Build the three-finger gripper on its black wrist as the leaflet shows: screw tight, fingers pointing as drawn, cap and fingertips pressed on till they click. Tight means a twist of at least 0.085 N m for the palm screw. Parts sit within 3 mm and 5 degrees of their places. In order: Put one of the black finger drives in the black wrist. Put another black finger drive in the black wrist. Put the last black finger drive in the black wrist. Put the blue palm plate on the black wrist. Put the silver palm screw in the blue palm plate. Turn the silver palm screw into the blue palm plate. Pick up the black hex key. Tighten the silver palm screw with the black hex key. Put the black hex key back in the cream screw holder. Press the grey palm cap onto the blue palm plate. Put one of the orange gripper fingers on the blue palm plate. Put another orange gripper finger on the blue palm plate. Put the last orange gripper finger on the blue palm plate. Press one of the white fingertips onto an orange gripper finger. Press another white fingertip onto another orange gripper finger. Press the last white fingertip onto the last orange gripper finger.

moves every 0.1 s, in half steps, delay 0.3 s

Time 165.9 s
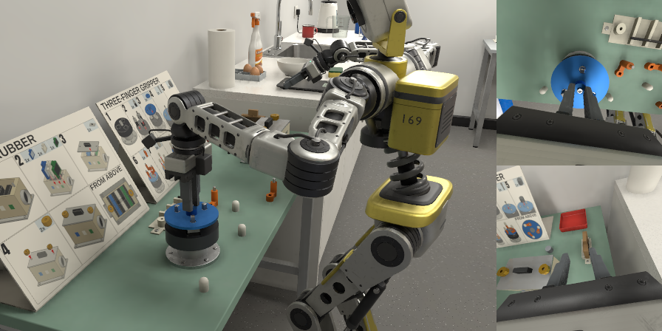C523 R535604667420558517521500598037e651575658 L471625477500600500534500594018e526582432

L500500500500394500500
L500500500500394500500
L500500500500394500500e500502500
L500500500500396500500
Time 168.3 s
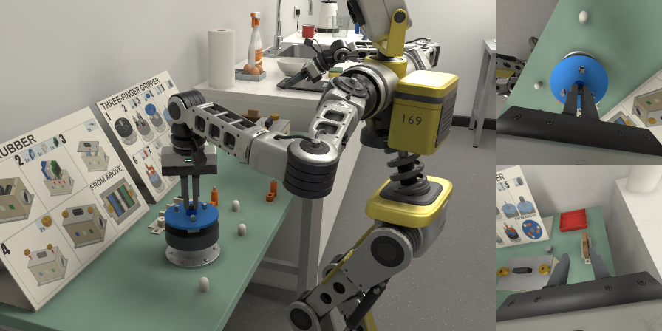C523 R535604667420558517521500598037e651575658 L471625477500600500400500499008e526582433

L499500497500604500500e497502503
L498500499500606500500
L498498499499606502500
L498498499499606502500e500500500
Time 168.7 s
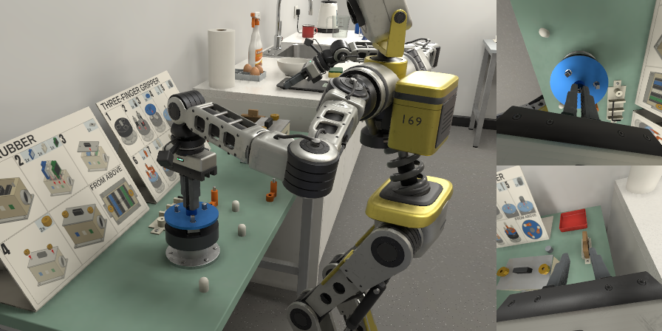C523 R535604667420558517521500598037e651575658 L471625477500600500428500570008e526582432

L498498499499606502500
L498498499500606500500e500504500
L498498499500606500500
L498498499500606500500
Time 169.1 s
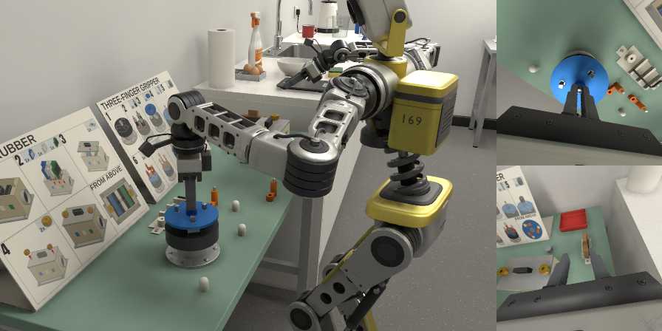C523 R535605667420558517521500598037e651575658 L471625477500600500498500600008e526582433

L498498499500606500500e503500497
L498498499502606501500
L498498499502606501500
L498498499500604500500e500502500
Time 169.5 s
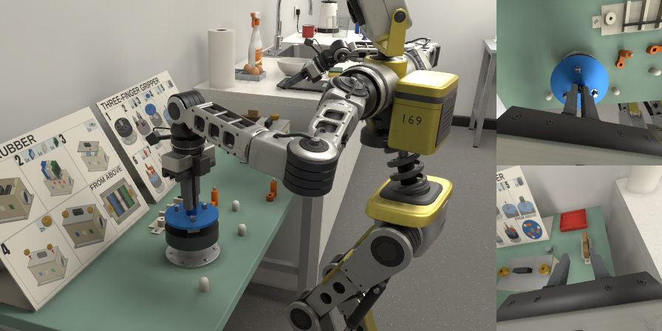C523 R535604667420558517521500598037e651575658 L471625477500600500569500572008e526582433

L500498500499604502500
L500498500499606502500
L500498500500606500500e500502500
L500498500500606500500
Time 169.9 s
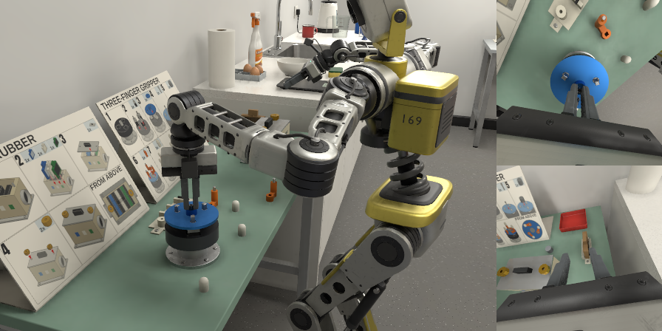C523 R535604667420558517521500598037e651575658 L471625477500600500600500504008e526582433

L500498500500606500500
L500498500500606500500
L500498500500606500500e500502500
L500498500500606500500
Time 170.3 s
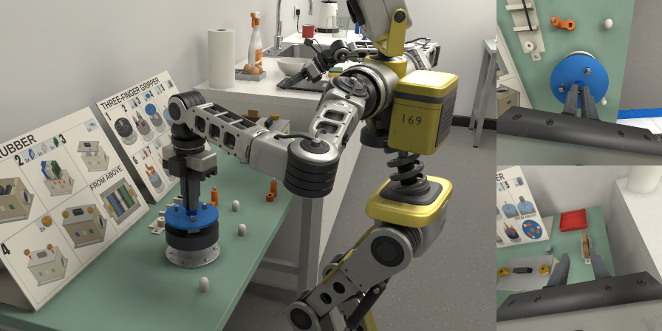C523 R535604667420558517521500598037e651575658 L471625477500600500574500432008e526582432

L500498500500606500500
L500498500500604500500e497500501
L500498500500596500500
L500498500500562500500
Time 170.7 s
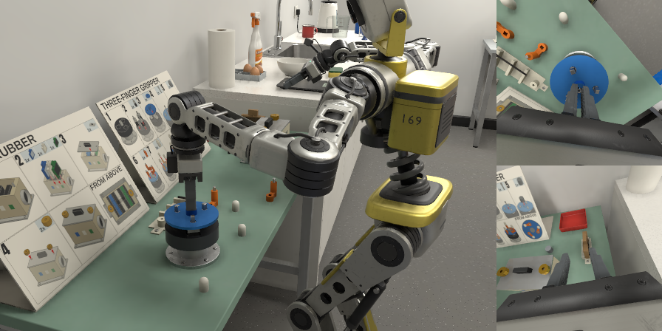C523 R535604667420558517521500598037e651575658 L471625477500600500505500400008e526581432

L500498500500526500500
hold
hold
L500498500500500500510
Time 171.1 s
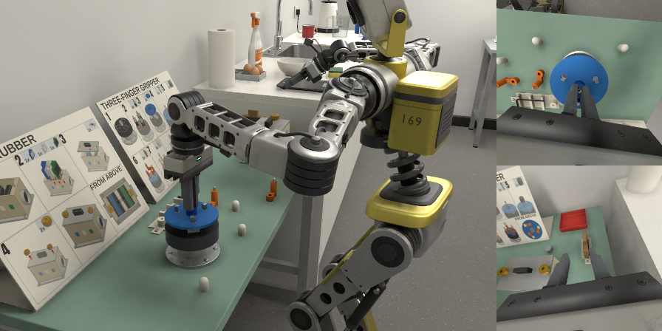C523 R535604667420558517521500598037e651575658 L471625477500600500451500413008e526581432

hold
hold
hold
L501500498500492500500
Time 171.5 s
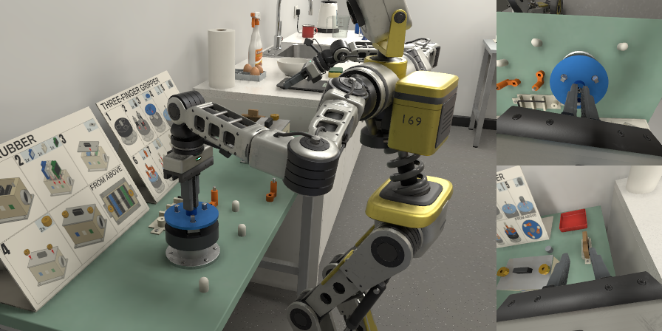C523 R535604667420558517521500598037e651575658 L471625477500600500450500414018e526581432

L501500498500456500500
L500500500500418500500e497504503
L500500500500398500500
L500500500500394500500
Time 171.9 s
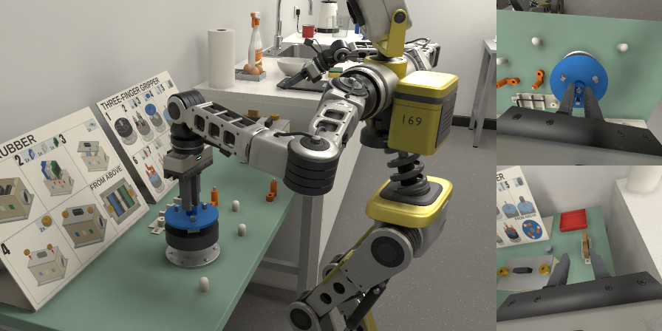C523 R535604667420558517521500598037e651575658 L471625477500600500455500411018e526581432

L500500500500394500500e500502500
L500500500500396500500
L500500500500394500500
L500500500500394500500e497504503
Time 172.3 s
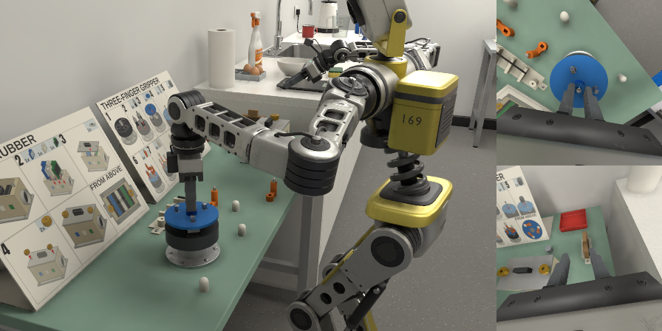C523 R535604667420558517521500598037e651575658 L471625477500600500527500404018e526581432

L500500500500394500500
L500500500500394500500
L500500500500394500500e500502500
L499500502500396500500
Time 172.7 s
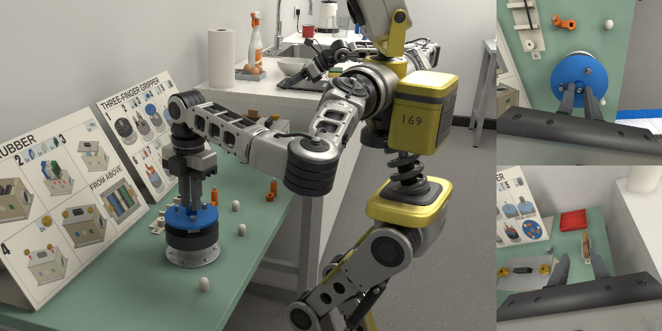C523 R535604667420558517521500598037e651575658 L471625477500600500581500442018e526582432

L500500500500394500500
L500500500500394500500e500502500
L500500500500394500500
L500500500500394500500
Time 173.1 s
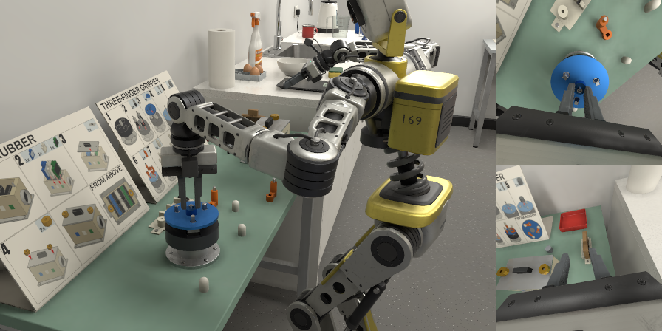C523 R535604667420558517521500598037e651575658 L471625477500600500597500525018e526582433

L500500500500394500500e503504499
L500500500499396502500
L500500500500396500500
L500500500500394500500e500502500
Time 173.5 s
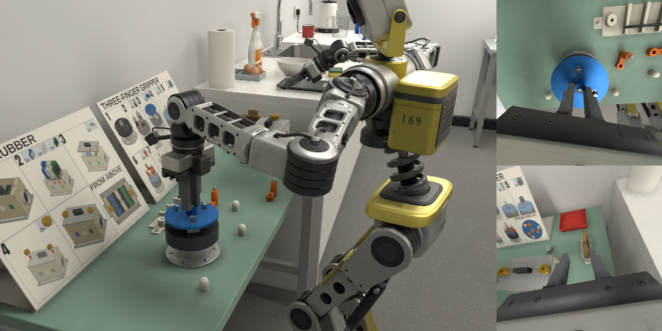C523 R535604667420558517521500598037e651575658 L471625477500600500551500586018e526581432

L500500500500394500500
L500500500500394500500
L500500500500394500500e500504500
L500500500500394500500
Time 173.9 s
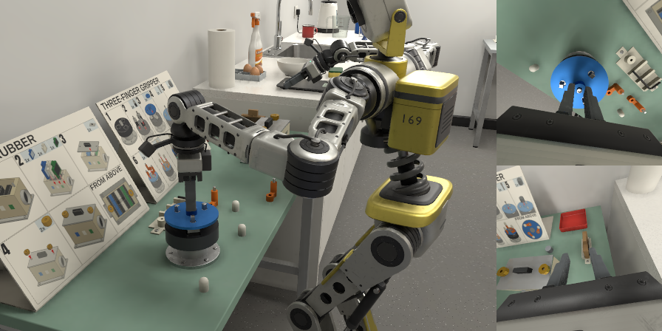C523 R535604667420558517521500598037e651575658 L471625477500600500486500599018e526582433

L500500500500394500500
L500500500500394500500e497504503
L500500500500394500500
L500500500500394500500
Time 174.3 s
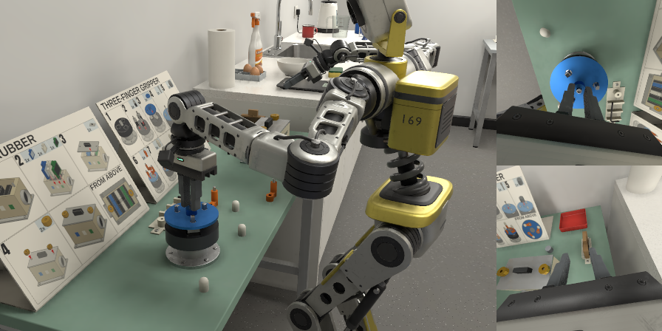C523 R535604667420558517521500598037e651575658 L471625477500600500415500553018e526582433

L502500501501396498500
L499500502500402500500e497502501
L500500500500438500500
L500500500500476500500
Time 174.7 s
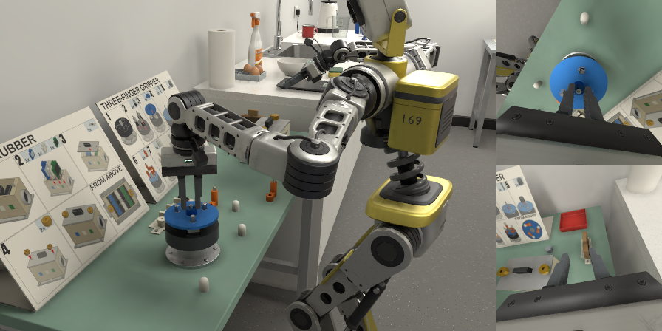C523 R535604667420558517521500598037e651575658 L471625477500600500403500478018e526583433

hold
L500500500500500500482
hold
hold
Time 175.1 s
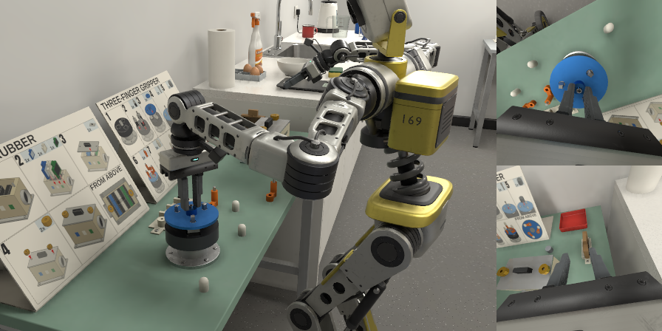C523 R535604667420558517521500598037e651575658 L471625477500600500418500443018e526583433

hold
L500500500500508500500
L500500500500546500500
L500500500500586500500e500502500
